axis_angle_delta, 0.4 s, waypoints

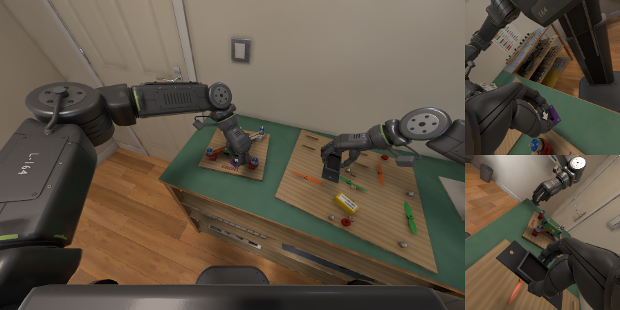R 429 -319 172, 0 0 -100, 50 87 0, 36, tips 13 13 105, 20 62 105, 5 62 106, -9 36 47, -18 35 43. L 447 -15 157, 0 0 -100, 71 70 0, 16, tips 13 -25 104, 20 -54 105, 6 -53 105, -9 -35 47, -18 -35 43. Base. Head 0 50. Camera 131 -3 560, 64 0 -77, 0 -100 0

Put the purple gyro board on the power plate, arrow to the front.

right position: 0.0 0.1 0.1; rotation: -0.96 -0.20 0.18 0.1; gripper: 2.2; thumb: 0.1 1.6 -0.2; index: -0.1 -0.7 -0.1; middle: 0.0 -0.8 -0.2; ring: 0.0 0.0 0.0; little: 0.0 0.0 0.1
left position: 5.3 -0.1 0.0; rotation: 0.00 -0.01 1.00 34.9; gripper: 0.1; thumb: 0.1 -1.0 -0.3; index: -0.2 0.5 -0.2; middle: 0.0 0.6 -0.2; ring: 0.0 0.0 0.0; little: 0.0 0.0 0.0
base: 0.0 0.0 0.0
